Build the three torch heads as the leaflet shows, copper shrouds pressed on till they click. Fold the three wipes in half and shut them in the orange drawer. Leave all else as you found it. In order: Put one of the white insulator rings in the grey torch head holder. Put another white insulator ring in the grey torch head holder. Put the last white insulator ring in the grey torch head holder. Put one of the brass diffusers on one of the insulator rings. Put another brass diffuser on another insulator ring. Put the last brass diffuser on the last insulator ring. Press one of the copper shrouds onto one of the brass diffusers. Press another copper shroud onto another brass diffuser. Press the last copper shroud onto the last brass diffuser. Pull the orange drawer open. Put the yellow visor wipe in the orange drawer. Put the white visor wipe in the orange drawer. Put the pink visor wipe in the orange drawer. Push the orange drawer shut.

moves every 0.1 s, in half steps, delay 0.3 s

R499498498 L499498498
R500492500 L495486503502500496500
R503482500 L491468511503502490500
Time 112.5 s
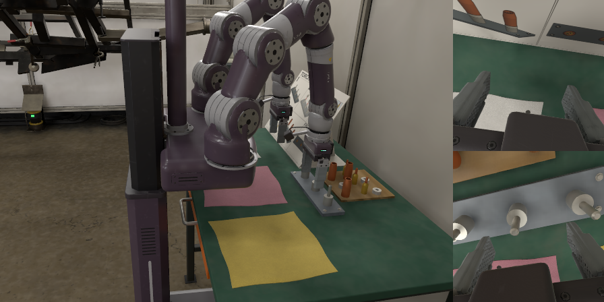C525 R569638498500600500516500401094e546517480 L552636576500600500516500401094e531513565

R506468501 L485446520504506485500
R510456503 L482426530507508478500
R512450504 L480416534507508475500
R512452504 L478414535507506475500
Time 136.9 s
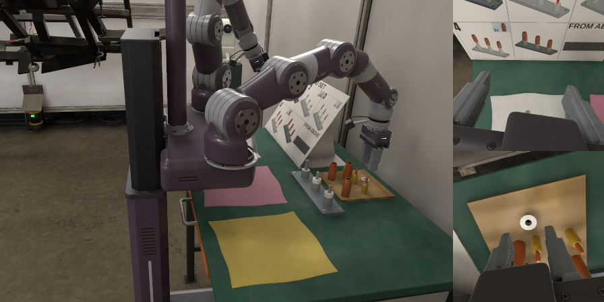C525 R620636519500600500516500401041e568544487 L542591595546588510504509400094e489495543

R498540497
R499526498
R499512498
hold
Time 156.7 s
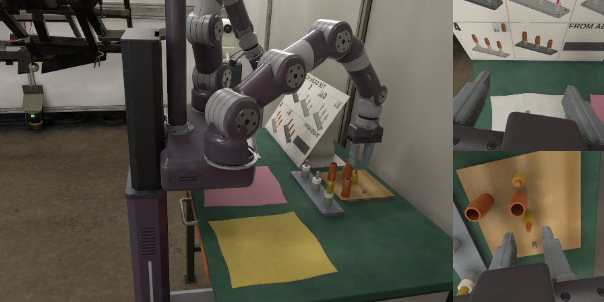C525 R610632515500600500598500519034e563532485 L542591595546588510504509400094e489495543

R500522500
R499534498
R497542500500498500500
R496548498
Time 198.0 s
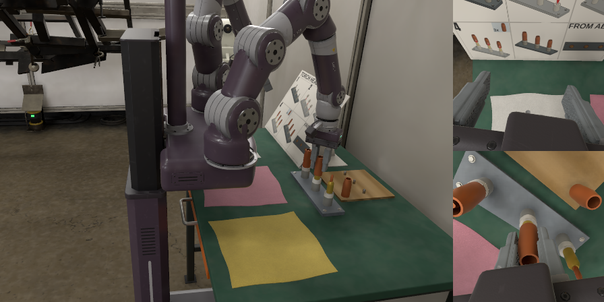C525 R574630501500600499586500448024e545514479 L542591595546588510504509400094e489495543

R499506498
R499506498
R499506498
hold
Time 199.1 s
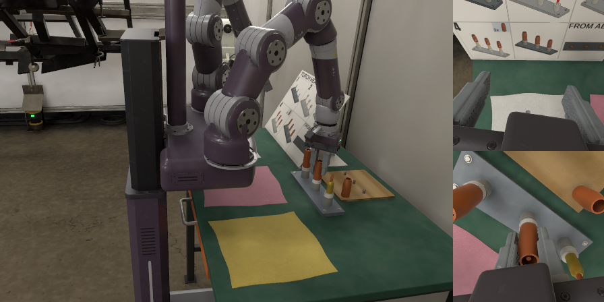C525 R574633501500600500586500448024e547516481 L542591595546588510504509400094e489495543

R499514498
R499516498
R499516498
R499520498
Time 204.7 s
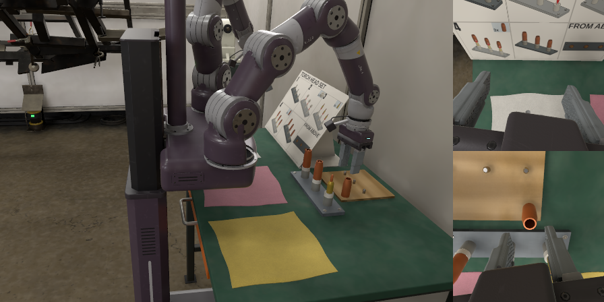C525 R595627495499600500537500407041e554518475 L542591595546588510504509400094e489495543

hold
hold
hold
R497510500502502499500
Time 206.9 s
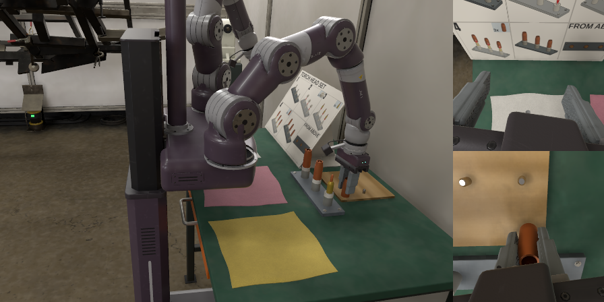C525 R596645495500600500536500407024e562530478 L542591595546588510504509400094e489495543

hold
R499478498
R497454500
R495428496
R490414492
R486408488
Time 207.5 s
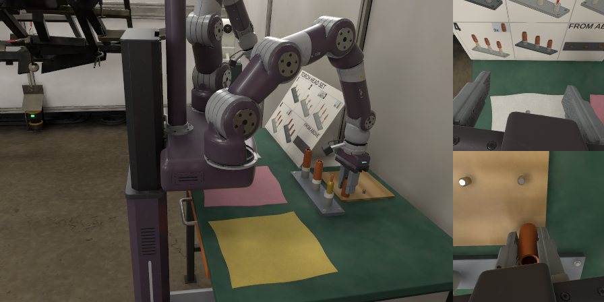C525 R596645495500600500536500407024e562529478 L542591595546588510504509400094e489495543

R477412482
R467426474
R458444464
R443468454
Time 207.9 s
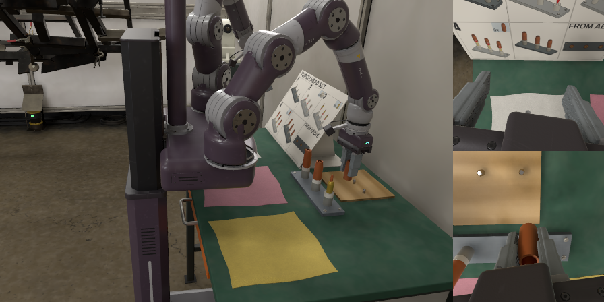C525 R595627494501600500536500407024e554517474 L542591595546588510504509400094e489495543

R434490448
R445508456
R464516469
R482512485
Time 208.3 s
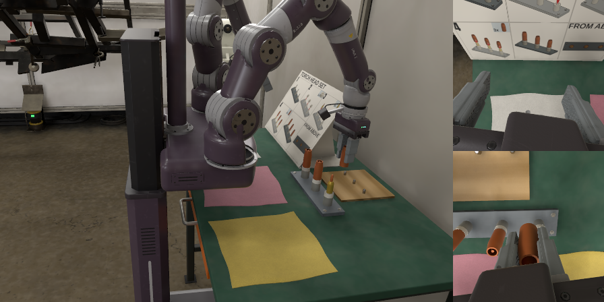C525 R587615487501600500536500407024e543507467 L542591595546588510504509400094e489495543

R494504495
hold
hold
hold
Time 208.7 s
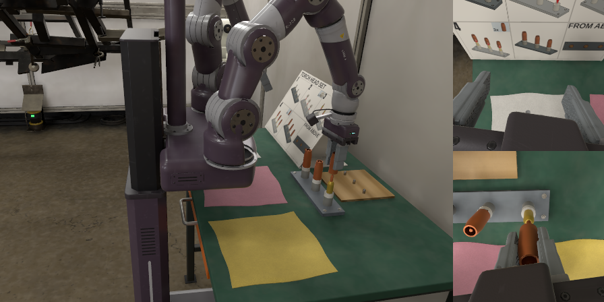C525 R579618481500600500536500407024e540505464 L542591595546588510504509400094e489495543

R499502498
R499504498
R500506500
R500508500
R499510498
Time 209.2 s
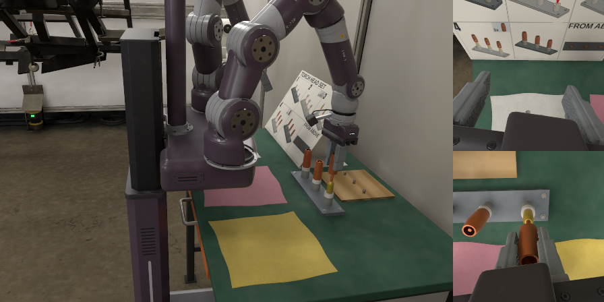C525 R578618481500600500536500407024e540505464 L542591595546588510504509400094e489495543

R499512498502500499500
R499510498
R499510498
R499510498
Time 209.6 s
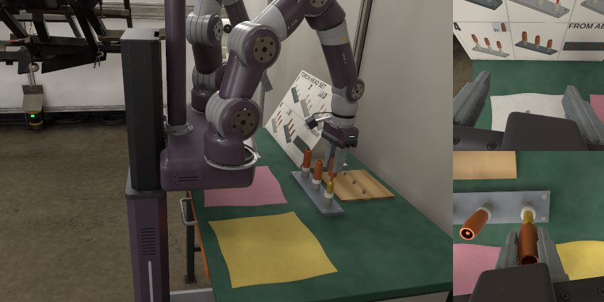C525 R578620481500600500536500407024e541506465 L542591595546588510504509400094e489495543

R499510498
R499510498
R497510500
R498510501
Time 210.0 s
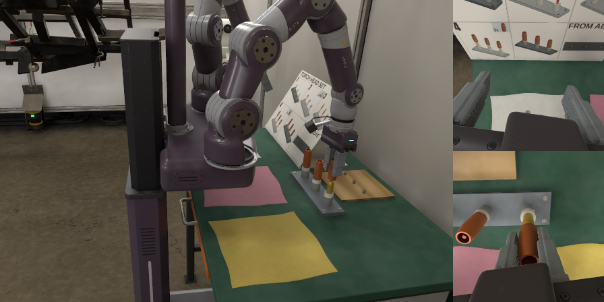C525 R578623481500600500536500407024e543507465 L542591595546588510504509400094e489495543

R500510500
R499510498
R499508498
R499508498
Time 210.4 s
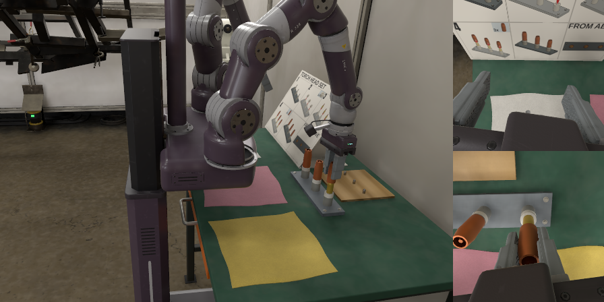C525 R578625481500600500536500407024e545509466 L542591595546588510504509400094e489495543

R499510498
R499510498
R500510500
R500510500
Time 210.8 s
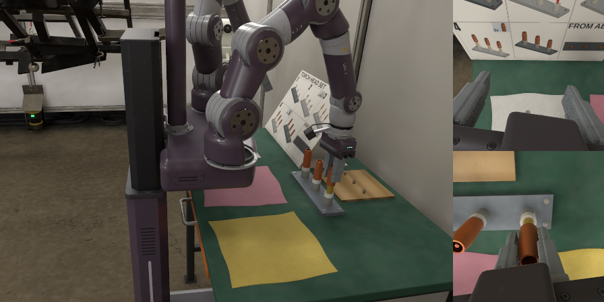C525 R578628481500600500536500407024e546510467 L542591595546588510504509400094e489495543

R497510500
R497508500
R499508498
R499506498
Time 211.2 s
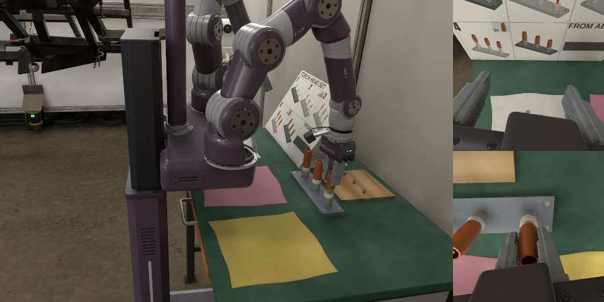C525 R579630481500600500536500407024e548512467 L542591595546588510504509400094e489495543

R499506498
R499506498
R499506498
hold
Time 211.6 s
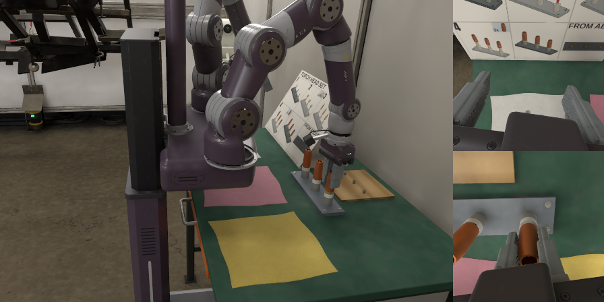C525 R578632481500600500536500407024e549513468 L542591595546588510504509400094e489495543

hold
hold
R497500500
R497504500
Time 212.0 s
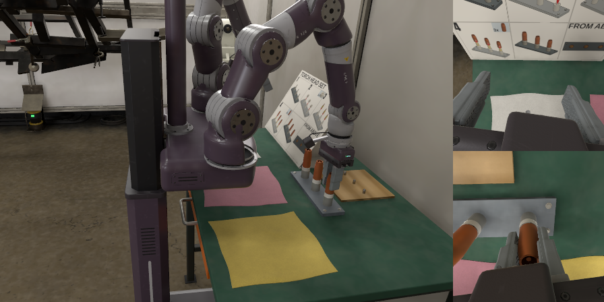C525 R579634481500600500536500407024e550514468 L542591595546588510504509400094e489495543

R499506498
R499510498
R499512498
R499514498
R499516498
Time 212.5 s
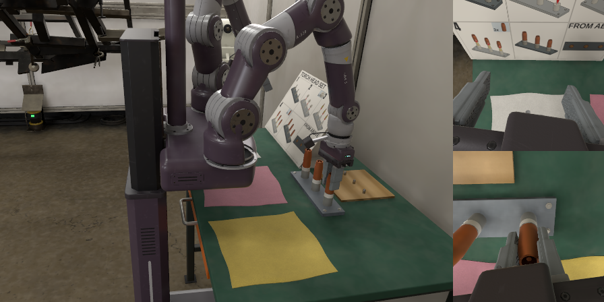C525 R578634481501600500536500407024e550514468 L542591595546588510504509400094e489495543

R497518500
R497520500
R497522500
R499524498
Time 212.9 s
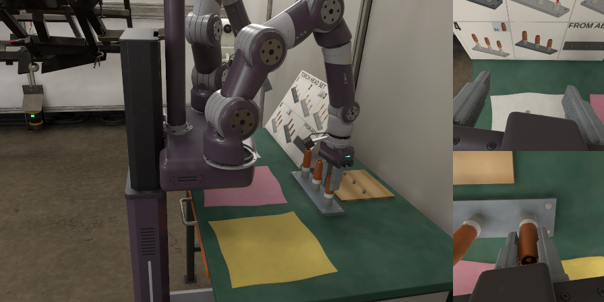C525 R578634481501600500536500407024e550514468 L542591595546588510504509400094e489495543

R499524498
R497526500
hold
hold
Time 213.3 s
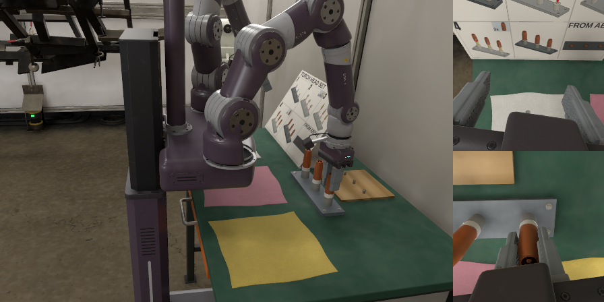C525 R579634481501600501536500407025e550515468 L542591595546588510504509400094e489495543

R499522498
R499516498
R499512498
R499506498
R499502498
R497496500
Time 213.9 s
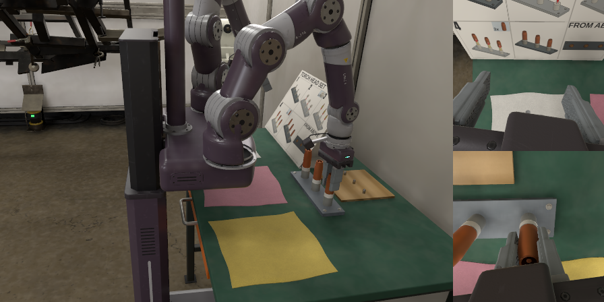C525 R579634481501600501536500407024e550515468 L542591595546588510504509400094e489495543

R499494498
R499492498500500503500
hold
hold
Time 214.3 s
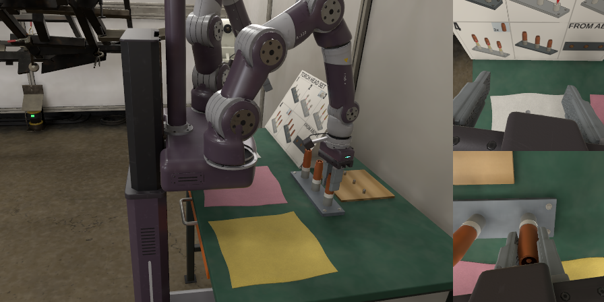C525 R579634481501600500536500407024e550514468 L542591595546588510504509400094e489496543

hold
R499498498
hold
hold
hold
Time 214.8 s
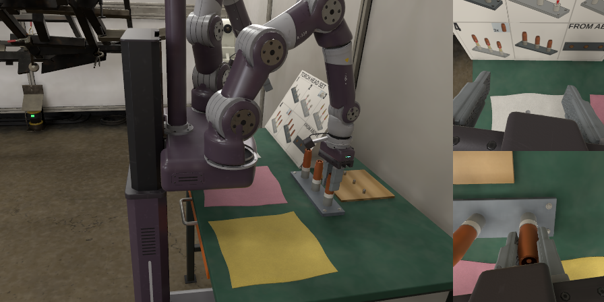C525 R578634481500600500536500407024e550514468 L542591595546588510504509400094e489495543

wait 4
R499498498500500500525
hold
hold
R499500498
